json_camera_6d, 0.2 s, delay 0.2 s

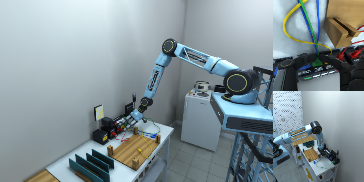R -60 309 1313, -52 79 32, -53 -1 -85, 6, tips 0 -17 159, 30 127 155, 0 11 161, -30 126 156. Camera 710, 1 -96 -28
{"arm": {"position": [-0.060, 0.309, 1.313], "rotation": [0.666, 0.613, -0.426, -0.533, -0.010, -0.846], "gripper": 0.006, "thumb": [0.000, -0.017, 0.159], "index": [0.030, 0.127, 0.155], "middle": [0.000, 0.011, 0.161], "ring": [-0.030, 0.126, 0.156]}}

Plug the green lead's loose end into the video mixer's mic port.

{"arm": {"position": [-0.060, 0.309, 1.314], "rotation": [0.666, 0.614, -0.423, -0.530, -0.009, -0.848], "gripper": 0.000, "thumb": [0.000, -0.005, 0.152], "index": [0.030, 0.127, 0.155], "middle": [0.000, -0.005, 0.151], "ring": [-0.030, 0.126, 0.155]}}
